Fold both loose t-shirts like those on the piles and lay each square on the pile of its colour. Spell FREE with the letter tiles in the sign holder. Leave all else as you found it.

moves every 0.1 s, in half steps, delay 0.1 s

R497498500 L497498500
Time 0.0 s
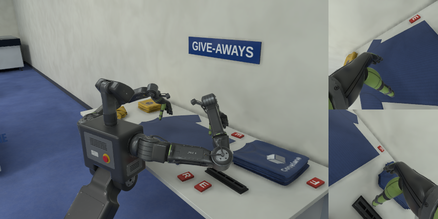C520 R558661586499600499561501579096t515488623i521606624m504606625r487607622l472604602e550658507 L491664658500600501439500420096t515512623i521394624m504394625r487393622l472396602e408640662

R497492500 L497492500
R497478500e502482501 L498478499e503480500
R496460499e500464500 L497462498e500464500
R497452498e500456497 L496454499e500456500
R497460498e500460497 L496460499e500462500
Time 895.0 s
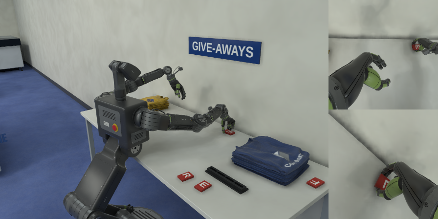C520 R599713695498600499574502567046t515519624i524581625m506580624r490540561l479540555e537662617 L521655729513577437445453431039t515480624i524426625m506426625r490460566l478461559e429630724

Rt501515497i499491499l500500498
Rt501516497i499490499m500493499r500501497l500501498
Rt502520496i499487498m500489498l500501498
Ri499486498
Rr500501499l500501499
Rl500501499
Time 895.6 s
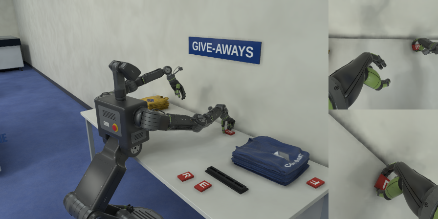C520 R599713695498600499574502567045t515519624i523579625m507578625r490541557l478541552e537662618 L520655729513577437445453431039t515480624i524426625m506426625r490460566l478461559e429630724

Rr499501499
Rr499501499
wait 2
R497490498
R495480496
R492466497e508486493
R488460496e511484488
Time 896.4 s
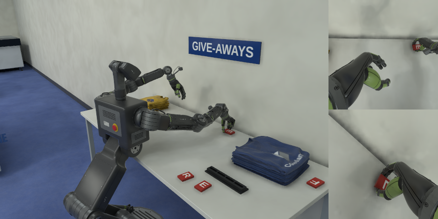C520 R599711695498600499574502567045t515519624i523579625m507578625r490542556l478542551e538661617 L521655729513577437445453431039t515480624i524426625m506426625r490460566l478461559e429630724

R486458495
R484464495
R490476497
hold
hold
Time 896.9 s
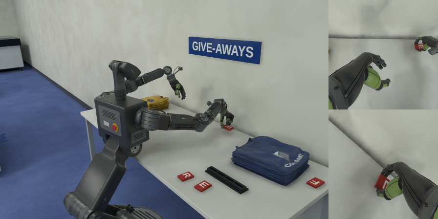C520 R597703695498600499574502567045t515519624i523579625m507578625r490542556l478542551e541659613 L520655729513577437445453431039t515480624i524426625m506426625r490460566l478461559e429629724

hold
R497496498
hold
R492496497499498494500
R484492498497492483500
R478490499495486476500
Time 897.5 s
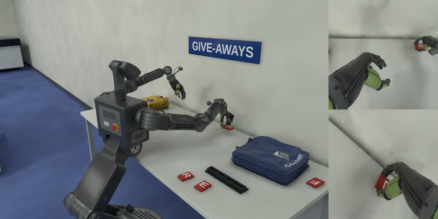C520 R596703695500600499574501568045t515519624i523579625m507578625r490542556l478542551e541660612 L521655729513577437445453431039t515480624i524426625m506426625r490460566l478461559e429629724

R473488500496484475500
R471488499496486475500
R470486500497486473500
R467486501497486473500
R466486500496484475500
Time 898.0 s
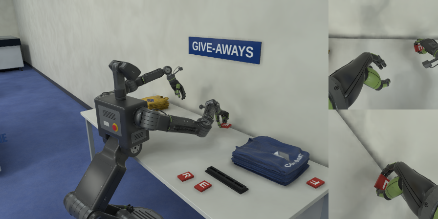C520 R591700695523597497562488577045t515519624i523579625m507578625r490542556l478542551e543664604 L520655729513577437445453431039t515480624i524426625m506426625r490460566l478461559e429629724

R464486498496484475500
R464484498496486475500
R463484500496486475500
R463484500496486475500
R463486500496486475500
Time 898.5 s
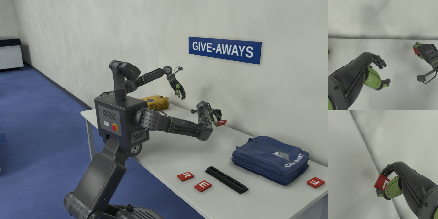C520 R582696695546589499546477585045t515519624i523579625m507578625r490542556l478542551e544667598 L521655729513577437445453431039t515480624i524426625m506426625r490460566l478461559e429629724

R462486502496486475500
R461486499496486475500
R461484499496484475500
R461486499495484474500
R462488502495486474500
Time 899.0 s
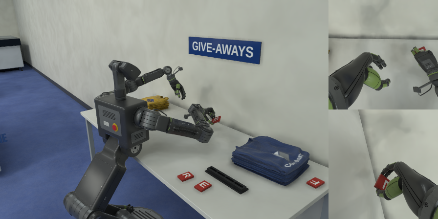C520 R573692695566575504528471592045t515519624i523579625m507578625r490542556l478542551e544669595 L520655729513577437445453431039t515480624i524426625m506426625r490460566l478461559e429629724

R462488502496486475500
R463488500497486473500e502498494
R464490498497486473500
R466490500496486475500
R464492501496484475500
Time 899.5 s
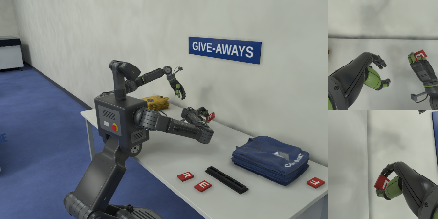C520 R564689696581557512507469595045t516519624i523579625m507578625r490542556l478542551e544669593 L520655729513577437445453431039t515480624i524426625m506426625r490460566l478461559e429629724

R466492502496484475500
R464494501496486475500
R462494502496486475500
R460492503497486473500
R460494503497486473500
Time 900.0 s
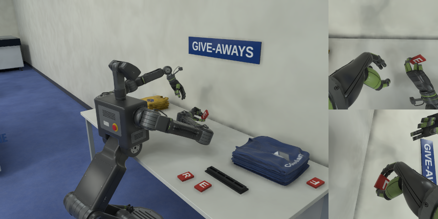C520 R555687697590538523487474596045t516519624i523579625m507578625r490542556l478542551e544671592 L520655729513577437445453431039t515480624i524426625m506426625r490460566l478461559e429629724

R460494503496486475500
R460494503496486475500
R460494503496484475500
R460494503496484475500
R462494502497486473500e502494504
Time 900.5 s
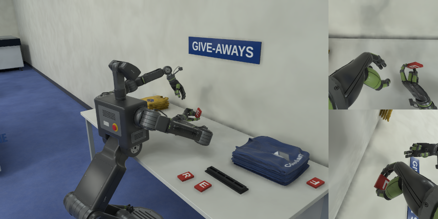C520 R544685699592517535468482593045t516519624i523579625m507578625r490542556l478542551e543672592 L520655729513577437445453431039t515480624i524426625m506426625r490460566l478461559e429629724

R460494503497486473500
R462492504496486475500
R465494504496484475500
R468496504497484473500
R469496502497486473500
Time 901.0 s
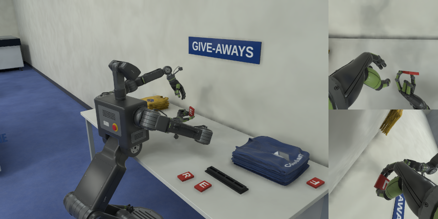C520 R534683700588496547452494588045t516519624i524579625m507578625r490542556l478542551e543671593 L520655729513577437445453431039t515480624i524426625m506426625r490460566l478461559e429629724

R470496503496486475500
R472496501496486475500
R477496501496486475500
R479496502496484475500
R482496501496484475500
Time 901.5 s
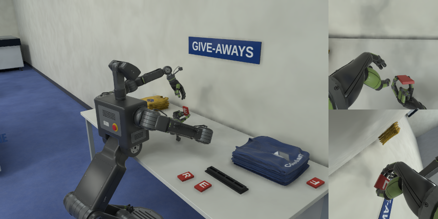C520 R527682702577477559441510580045t516519624i524579625m507578625r490542556l478542551e544670592 L520655729513577437445453431039t515480624i524426625m506426625r490460566l478461559e429629724

R486498499497486473500
R491498498498488479500e508482496
Re506488499
hold
hold
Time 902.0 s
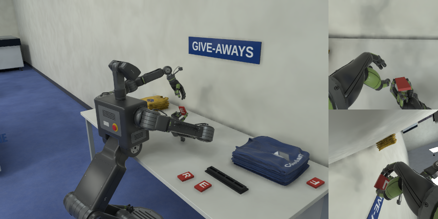C520 R523681702565465568436523573045t516519624i524579625m507578625r490542556l478542551e545667591 L520655729513577437445453431039t515480624i524426625m506426625r490460566l478461559e429630724

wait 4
R499498502
hold
hold
hold
R498494499488498503500
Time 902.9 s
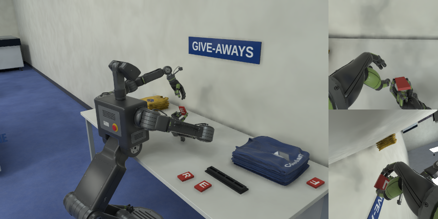C520 R523681703565466568436523573045t516519624i524579625m507578625r490542556l478542551e545667591 L520655729513577437445453431039t515480624i524426625m506426625r490460566l478461559e429630724

R498492499475498507500
R498492499472496507500
R498494499471496509500t503521496i499488499r500501500
R499492502471496509500
R496490502473496510500
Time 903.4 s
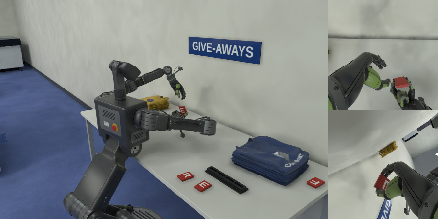C520 R523681703564485575432534565045t516518624i524579625m507578625r490543556l478542551e548657591 L520655729513577437445453431039t515480624i524426625m506426625r490460566l478461559e429630724

R498492503473496510500
R498492503471496509500
R499492502471496509500
R499492502470496510500t500521495
R498492503472496511500e490410520
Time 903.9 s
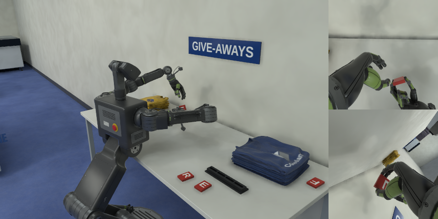C520 R523681704562511578427544552045t517518624i524579626m507578625r490543556l478542551e550640594 L520655729513577437445453431039t515480624i524426625m506426625r490460566l478461559e429630724

R498492503473496510500e483408523
R498492503471496509500e475410527
R498492503471496509500
R498492503470496510500
R499494502473498510500e446402537
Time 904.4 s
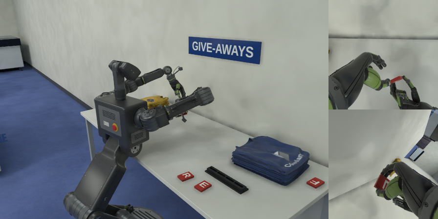C520 R523680705556536574421550536045t516519624i524579626m507578625r490543556l478542551e544616600 L520655729513577437445453431039t515480624i524426625m506426625r490460566l478461559e429629724

R500492500484500505500
hold
hold
hold
hold
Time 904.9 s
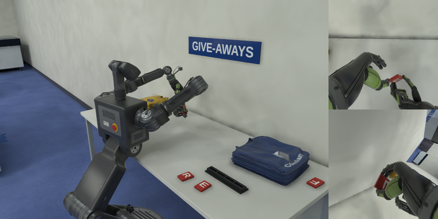C520 R524680705555545571419550531045t516519624i524579626m507578625r490543556l478542551e536602605 L520655730513577437445453431039t515480624i524426625m506426625r490460566l478461559e429629724

hold
R496500499
hold
hold
hold
L499506487m500501500
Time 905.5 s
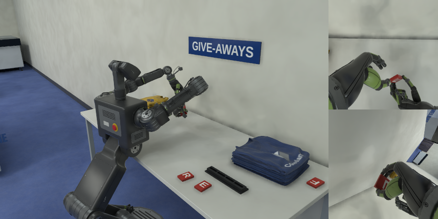C520 R523680705555545570419550531045t516519624i524579626m507578625r490543556l478542551e537602605 L520655729513577437445453431039t515480624i524426625m506426625r490460566l478461559e429629724

L498516476503498500500t500499500m500501500
L498526469504498501500t500495500i499502500m500502500r500500499l500500499
L499528467506498502500t499500500i500499500m500499500r500500501l501500500
L502528467504498501500t500495499i500503500m500503499r500500499l501500500
L501526468504498501500t500501500i500499500m500500501r500500501
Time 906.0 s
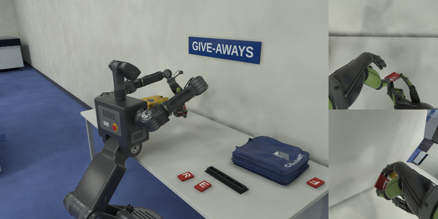C520 R523680705555545570419550531045t516519624i524579626m507578625r490543556l478542551e537602605 L521661723514579440446455429037t515478624i524426625m506427625r490460566l479461559e427632726

L503526472t500496500i500501500m500502500r500500499
L502524477t500502500i500499500m500499500r500500501
L503524480t500502501i500501501m500501500
L501522481t500501500i500499500
L502518484t500495500i500502500m500502500r500500499
